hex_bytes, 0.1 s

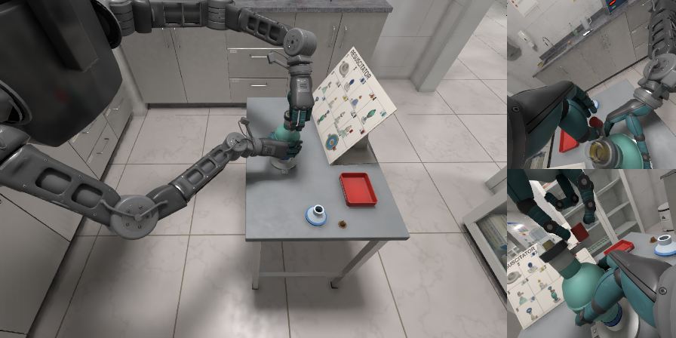R 124 630 647, 47 40 78, 86 0 -51, 85, tips 14 -4 125, 21 98 127, 4 95 127, -12 93 123. L 129 513 600, -1 100 -1, -13 1 99, 28, tips 15 -25 124, 24 -68 125, 7 -68 125, -10 -40 66. Base. Camera 748, 0 78 63, 100 0 0

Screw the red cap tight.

8008008008008008004548008008008008008008008008008008008008018008077FE7FF7F3B5D800800800800800800800800800800800800800800800
